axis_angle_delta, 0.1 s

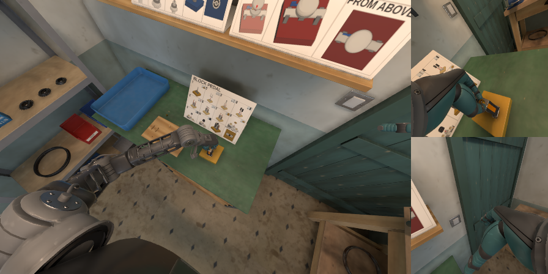R 539 -258 612, 49 29 -82, 50 -87 0, 96, tips 15 -12 123, 21 106 124, 4 106 125, -13 107 122. L 463 149 141, 0 0 -100, -77 64 0, 3, tips 15 -34 124, 16 -60 124, 7 -44 63, -10 -42 57. Base. Head 31 64. Camera 213 31 845, 38 22 -90, 51 -86 0

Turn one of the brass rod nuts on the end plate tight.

right position: 0.0 0.0 0.0
left position: 0.1 0.2 0.1; rotation: 0.08 0.05 1.00 2.1; gripper: 0.1; thumb: 0.1 -0.1 0.0; index: 0.0 0.2 0.0; middle: 0.0 -0.1 0.0; ring: 0.0 0.0 0.0
